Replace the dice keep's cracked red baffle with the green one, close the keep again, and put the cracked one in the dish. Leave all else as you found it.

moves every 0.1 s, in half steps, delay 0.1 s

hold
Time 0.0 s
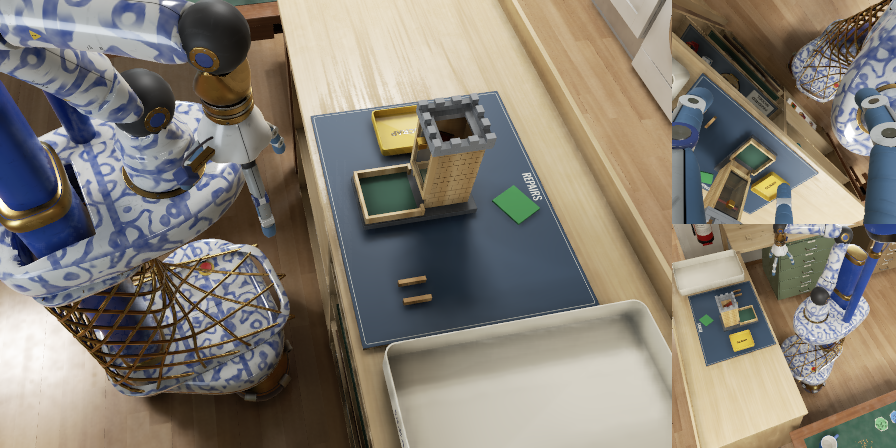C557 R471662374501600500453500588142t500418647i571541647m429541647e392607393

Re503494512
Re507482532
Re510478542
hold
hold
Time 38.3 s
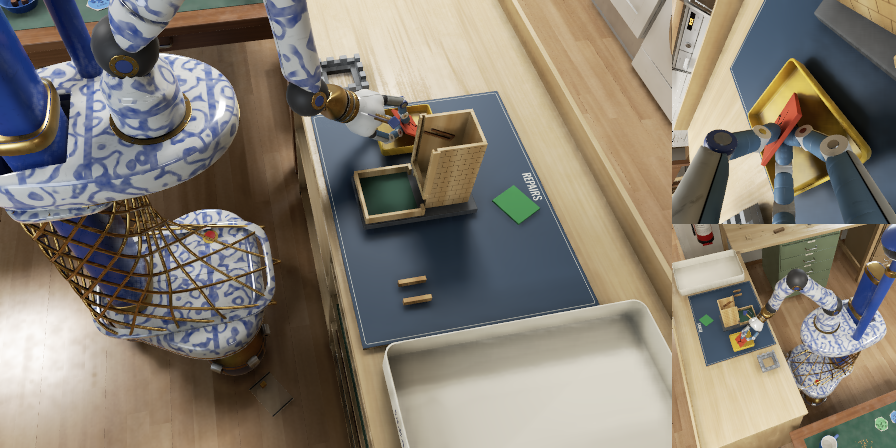C557 R535720454571563531442578475002t500488645i504504645m492504644e467605457

R500500500498500501500t500507497i491494495m508495496
R500502500498500504500t500502499i497498499m503498499
R500502500496500508500t500499500i501500500m499500500
R500502500495500512500t500499500m499501500
R500500503491500521500t500498499i501501499m498501499
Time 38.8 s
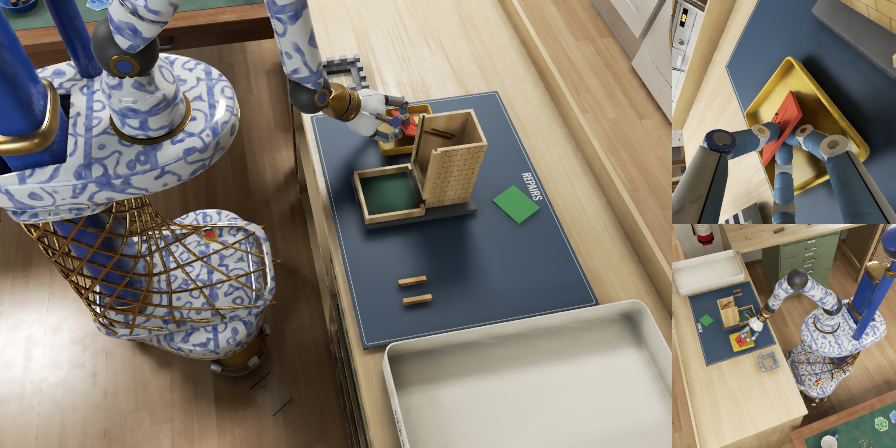C557 R535720454568567529438574474005t500486646i505505646m491505645e466604458

R501500504489500527500i502501499m498501499
R500500503487500534500t500494500i507504500m495503500
R498500501487500537500t500492501i513506500m494503501e483486501
R500498500484500537500t500495501i511504501m495503502
R499498498483500535500t500499501i507502501m496502502
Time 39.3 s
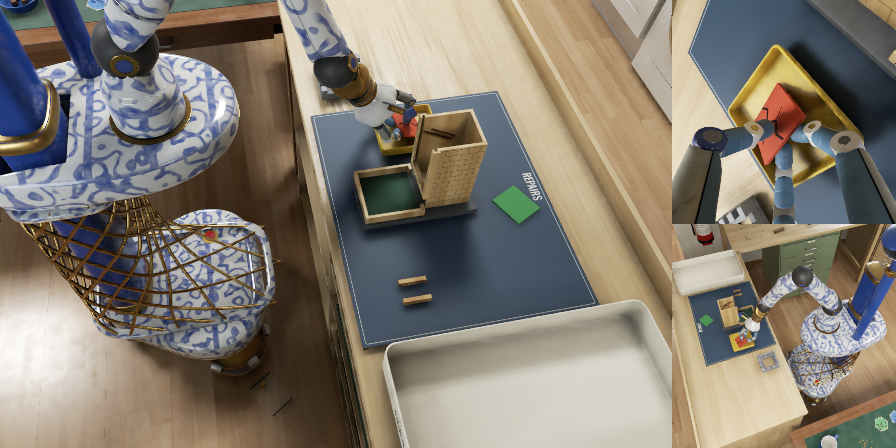C557 R534721454546587520420550466022t500478646i515510645m485509645e461601459

R497496497485500531500
R493492495488500526500
R492474496493500519500
R492456496495500512500
R492444496495502510500
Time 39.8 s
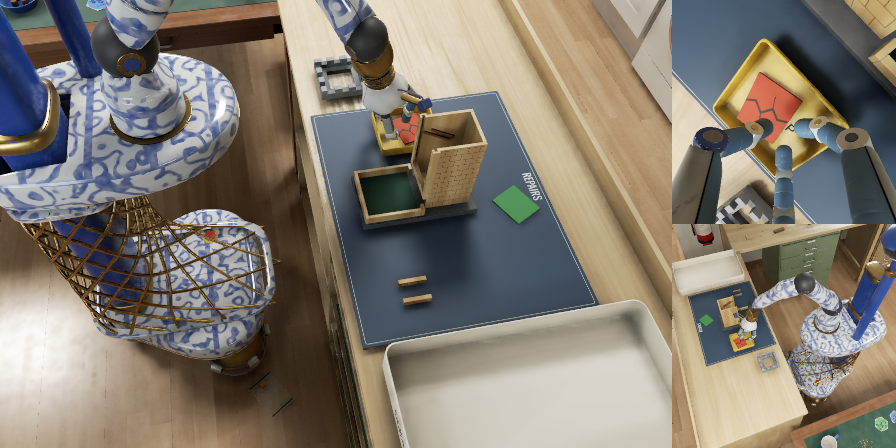C557 R533715453528595512413531462025t500479646i518510646m483510647e459601468

R493440498496502511500
R496448498498500510500
R496462498498500507500
R499480498
R499494498498500501500
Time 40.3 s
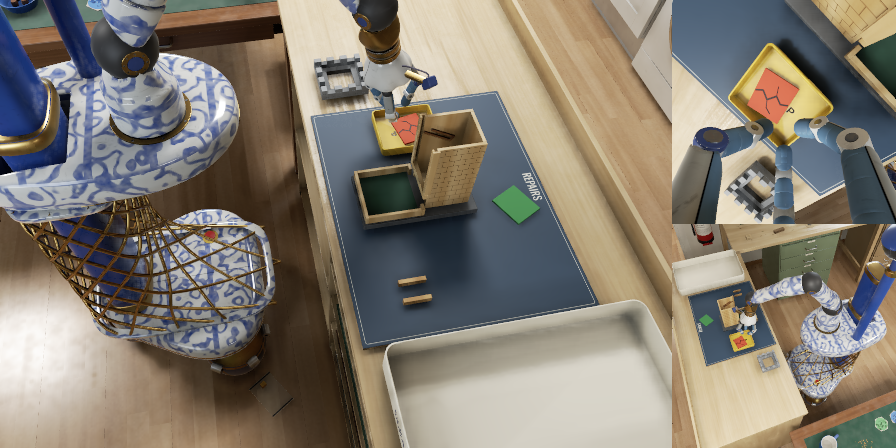C557 R532704453523597510411525462025t500479646i518510646m483510647e454598471

hold
R500500500
R500494500498496501500t500497500i503502500m497502500
R501468502495474507500t500492500i508505500m492505500
R503438500490448513500t500486500i512507500m487507500
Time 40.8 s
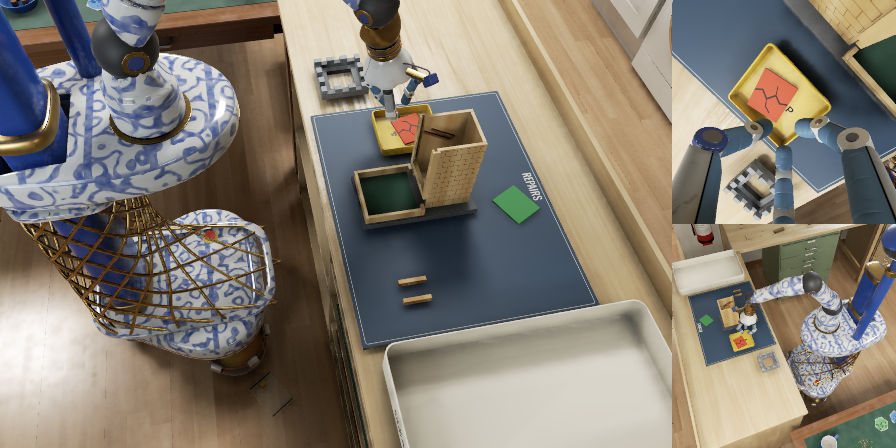C557 R532700453518598510415521451035t500474647i522513646m478513647e454598471

R505412496484422519500t500483500i515509500m485509500
R508402491481406521500t500482500i516509500m484509500
R518412477483398520500m488507500
R527432464486394517500i507504500
R537454448488392513500
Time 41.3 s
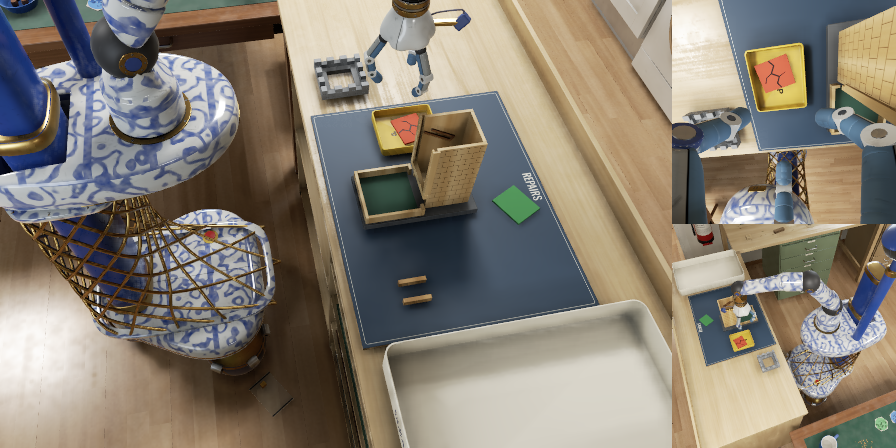C557 R535680449499600502472501404074t500454647i539522646m461523647e459600467

R542470438489392509500
R544478434492396506500
R542482438492404506500
R534486450494424505500
R524492467497448503500
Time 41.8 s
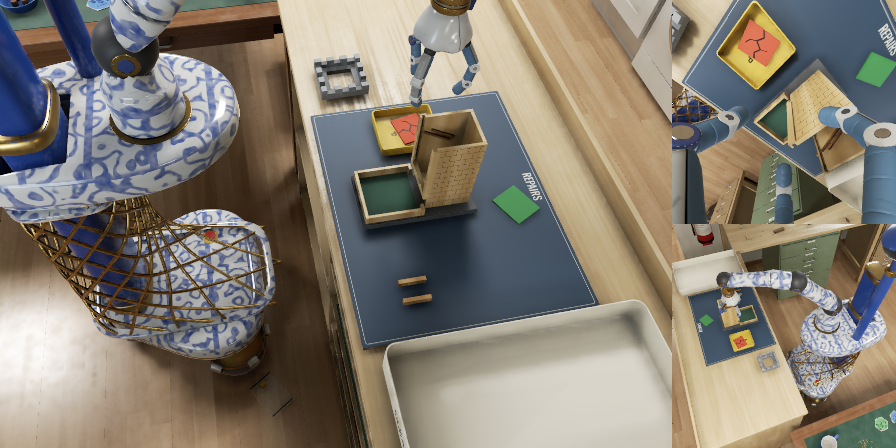C557 R545674433495599490555494417077t500454647i540523646m460523647e469607459

R511496483498472501500
hold
hold
hold
hold
B506503500
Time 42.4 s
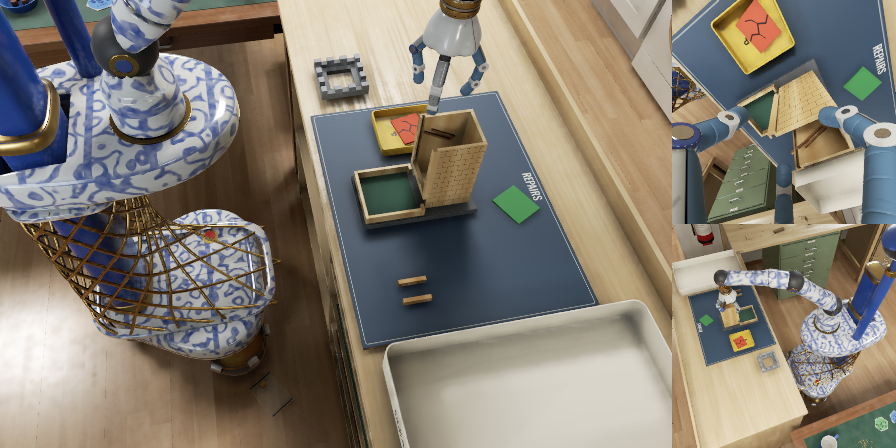C557 R547674431496599489565494424077t500454647i540523646m460523647e470608457

B515508500
B525514500
B532517500
B534518500
B533518500
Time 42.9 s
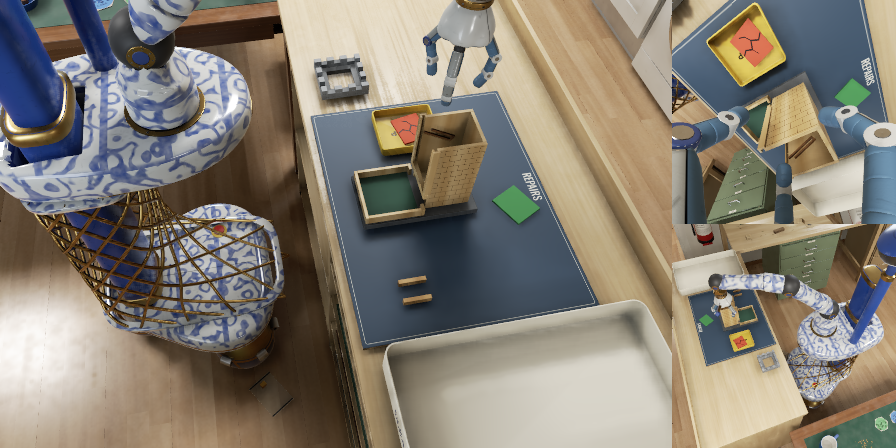C557 R556674439496599489565494424077t500454647i540523646m460523647e481608466

B528515500
B519510500
hold
hold
hold
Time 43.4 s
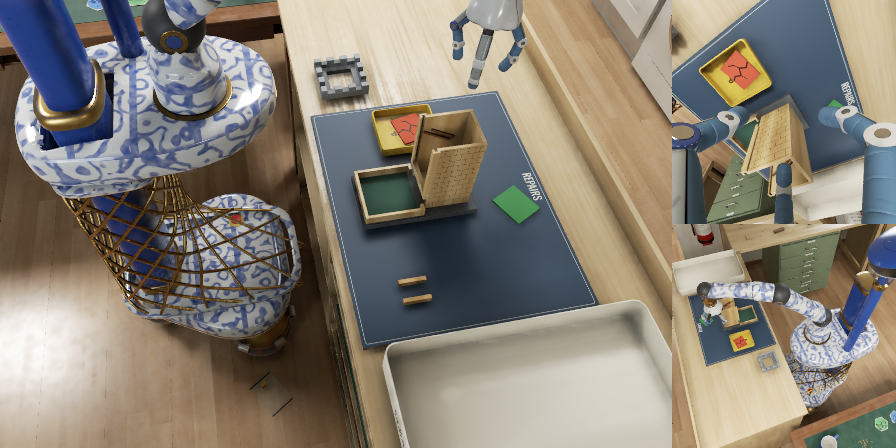C557 R565674446496599489565494424077t500454647i540523646m460523647e489608472

hold
hold
hold
R508500485499472498500
R521500469496442498500
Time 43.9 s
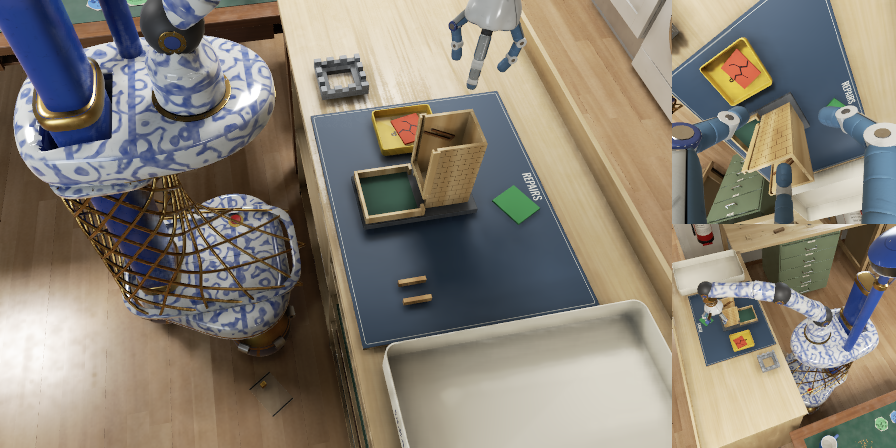C557 R565674446496599489566494425077t500454647i540523646m460523647e488608471

R529498454495416497500
R533500446495400497500
R536500441495392497500
R538500439493390495500
R536498441495390494500
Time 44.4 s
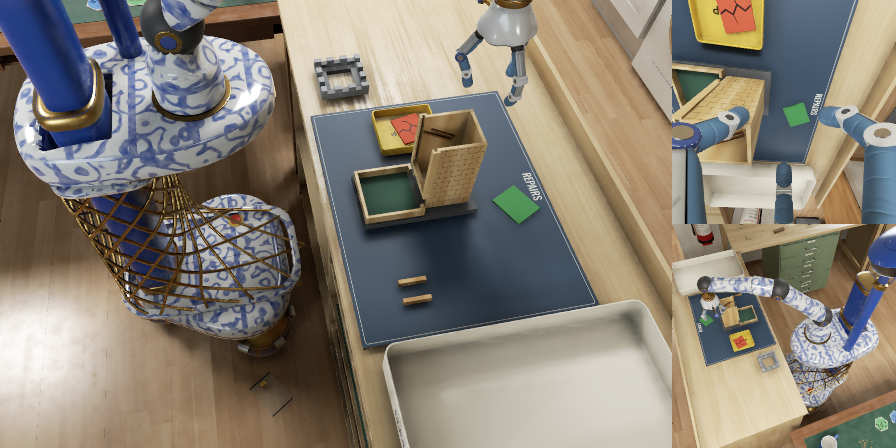C557 R574674433509599486600490498077t500454647i540523646m460523647e490610462

R535502442495390494500
R538518442495390494500
R536540443496390493500
R533572449499392493500
R528600453501394492500
